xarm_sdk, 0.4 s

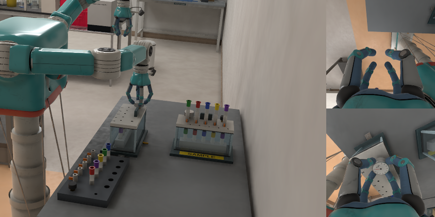R 452 39 976, 1 0 -100, 24 -97 0, 34, tips 0 -23 123, 24 0 123, 0 25 123, -24 0 123. L 321 440 1171, -1 -1 -100, 66 -75 0, 33, tips 0 23 123, 23 0 123, 0 -23 123, -23 0 123. Base. Camera 564 -1541 1555, -1 93 -36, 100 4 8
right.set_servo_cartesian([451.9, 38.7, 976.4, 179.9, -0.3, 13.7])
right.set_gripper_position(232)
right.move_thumb(0.0, -23.0, 122.8)
right.move_index(23.7, 0.0, 122.8)
right.move_middle(0.0, 24.8, 122.7)
right.move_ring(-23.9, 0.0, 122.5)
left.set_servo_cartesian([320.9, 439.7, 1170.7, -179.9, 0.6, 41.6])
left.set_gripper_position(221)
left.move_thumb(0.0, 23.0, 123.1)
left.move_index(22.8, 0.0, 122.9)
left.move_middle(0.0, -23.1, 123.2)
left.move_ring(-22.9, 0.0, 123.0)
base.move(0.0, 0.0, 0.0)

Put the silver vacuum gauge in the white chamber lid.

right.set_servo_cartesian([451.0, 37.8, 975.0, 180.0, -0.3, -36.1])
right.set_gripper_position(131)
right.move_thumb(0.0, -10.9, 117.7)
right.move_index(5.4, 3.0, 114.8)
right.move_middle(-2.0, 4.8, 113.8)
right.move_ring(-4.2, 3.0, 113.7)
left.set_servo_cartesian([320.9, 439.5, 1170.9, -179.9, 0.6, 41.6])
left.set_gripper_position(220)
left.move_thumb(0.0, 23.1, 123.1)
left.move_index(23.8, 0.0, 122.9)
left.move_middle(0.0, -22.9, 123.2)
left.move_ring(-22.7, 0.0, 123.1)
base.move(-0.2, 0.0, 0.0)
